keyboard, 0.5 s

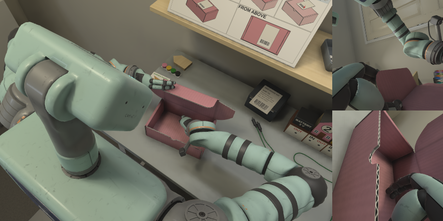R 85 839 460, 18 98 12, -46 -3 89, 63, tips 8 1 104, 16 77 105, 3 76 105. L 14 647 530, 97 22 7, -20 65 73, 28, tips 16 -24 103, 17 -63 105, 3 -66 105. Base. Camera 1653, 0 83 55, 100 0 0

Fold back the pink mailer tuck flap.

R> x3 L> a2 f9 s3 k5 e2 l4 z35 thumb -1 16 0 index 1 -10 0 middle 0 -7 0
